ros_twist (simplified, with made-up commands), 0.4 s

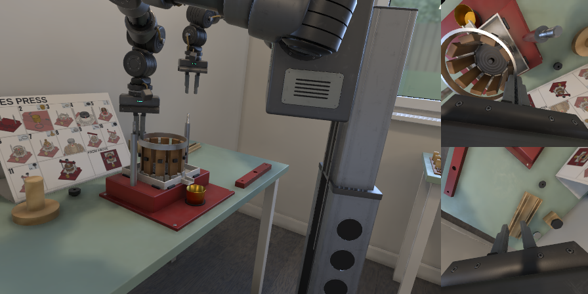R 429 -371 1056, 0 0 -100, 90 43 0, 25. L 492 -5 943, 0 0 -100, 93 37 0, 3. Base. Camera 146 823 1174, 11 -96 -27, -99 -14 9

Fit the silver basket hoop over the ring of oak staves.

right_twist: {linear: {x: 0.000, y: 0.000, z: 0.000}, angular: {x: 0.00, y: 0.00, z: 0.00}}
right_gripper: {position: 0.025}
left_twist: {linear: {x: -0.002, y: -0.002, z: -0.014}, angular: {x: 0.05, y: -0.15, z: 0.00}}
left_gripper: {position: 0.000}
cmd_vel: {linear: {x: 0.000, y: 0.000}, angular: {z: 0.000}}
